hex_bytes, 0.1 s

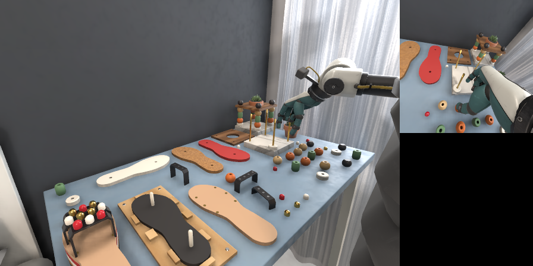R 285 234 685, -30 95 -8, -23 0 97, 40, tips 15 9 124, 15 85 126, 6 44 74, -10 40 66, -21 39 60. Base. Camera 346, -1 33 94, 100 4 0

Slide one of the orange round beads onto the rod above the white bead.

7A07BE8717AD80B90B956800800800800800800800800800800800800800800800800800800
